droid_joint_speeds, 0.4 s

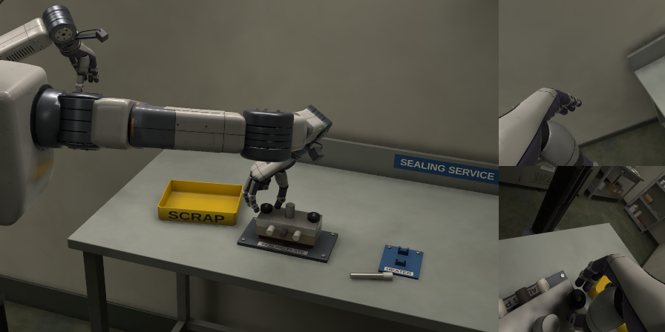R joints 66 88 -84 78 124 -93 -124, 348 -544 88, 0 0 -100, -34 94 0, 38, tips 15 20 125, 23 73 125, 6 73 125, -10 40 66, -21 39 60. L joints 76 11 -61 88 38 -98 59, 625 -10 251, 0 0 -100, -100 0 0, 96, tips 15 12 123, 21 -106 124, 4 -106 125, -13 -107 122, -28 -104 102. Torso joints 741. Base. Camera -1049 -684 888, 89 12 -45, 14 -99 3

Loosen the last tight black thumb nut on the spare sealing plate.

[0.07, 0.23, 0.14, 0.11, 0.16, 0.07, 0.51, 0.60, 0.000, 0.000, 0.000, 0.000, 0.000, 0.000, 0.000, 0.000, 0.000, 0.000, 0.000, 0.000, 0.000, 0.000, 0.000, 0.00, 0.00, 0.00, 0.00, 0.00, 0.00, 0.00, 0.00, 0.000, 0.000, 0.000, 0.000, 0.000, 0.000, 0.000, 0.000, 0.000, 0.000, 0.000, 0.000, 0.000, 0.000, 0.000, 0.000, 0.000, 0.000, 0.000]
